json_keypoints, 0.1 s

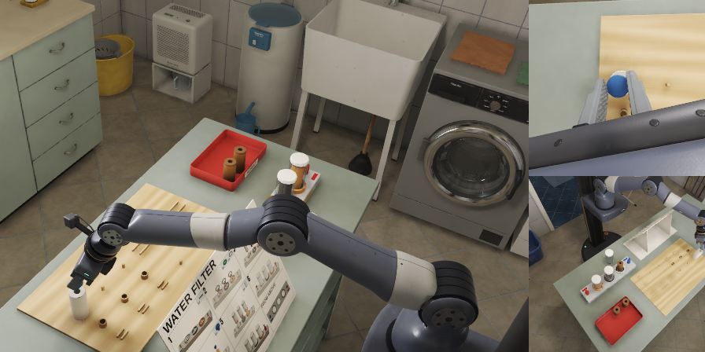R 809 234 139, 46 15 -87, 30 -96 0, 26. Base. Camera 155 884 1198, 27 -72 -64, -90 -43 10
{"arm": {"points": [753.5, 216.5, 244.3, 802.3, 255.9, 139.4, 815.8, 212.2, 139.3]}, "base": [0.0, 0.0, 0.000]}

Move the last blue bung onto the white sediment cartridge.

{"arm": {"points": [753.8, 216.0, 232.1, 806.4, 243.2, 127.2, 812.3, 224.1, 127.2]}}
